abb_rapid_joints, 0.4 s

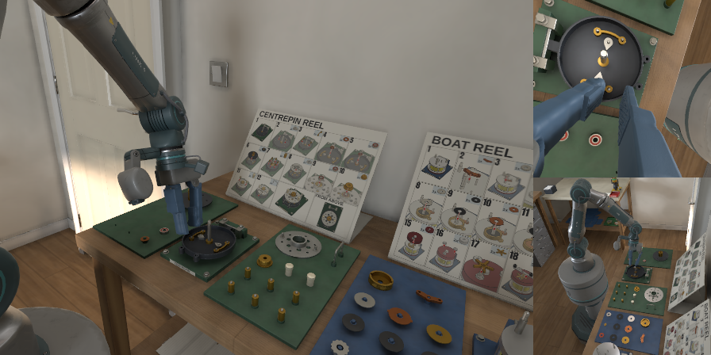R joints 44 12 126 -21 53 -65, 246 -308 61, -31 -11 -95, -58 81 9, 24. Torso joints 75. Base. Camera -368 -244 431, 86 -35 -37, -35 -93 7
MoveAbsJ [43.9,12.1,126.0,-21.4,52.6,-65.5], vmax, fine, tool0;
g_MoveTo 24.2;
Set_torso [75.1];
Set_base [0.0,0.0,0.0];

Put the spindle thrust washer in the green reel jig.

MoveAbsJ [22.4,21.7,125.5,-39.9,70.9,-32.7], vmax, fine, tool0;
